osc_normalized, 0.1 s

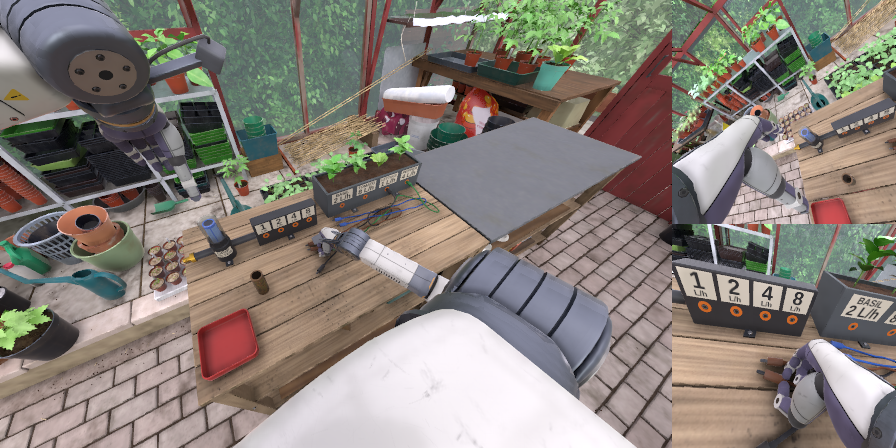R 519 -307 796, 27 33 -90, 86 -50 7, 0, tips 17 37 105, 19 53 106, 7 43 67, -10 40 59, -21 40 54. L 518 -52 1229, 0 0 -100, -100 0 0, 96, tips 15 12 123, 21 -106 124, 4 -106 125, -13 -107 122, -28 -104 102. Base. Camera 111 -50 1452, 52 -43 -74, -63 -77 0

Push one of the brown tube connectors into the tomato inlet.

[-0.017, -0.014, 0.059, -0.001, 0.001, -0.021, 0.99, 0.000, 0.000, 0.000, 0.000, 0.000, 0.000, 0.000, 0.000, -0.008, 0.000, 0.000, 0.000, 0.000, 0.002, -0.011, 0.000, 0.000, 0.000, 0.000, 0.000, 0.000, -1.00, 0.000, 0.000, 0.000, 0.000, 0.000, 0.000, 0.000, 0.000, 0.000, 0.000, 0.000, 0.000, 0.000, 0.000, 0.000, 0.000, 0.000, 0.000]
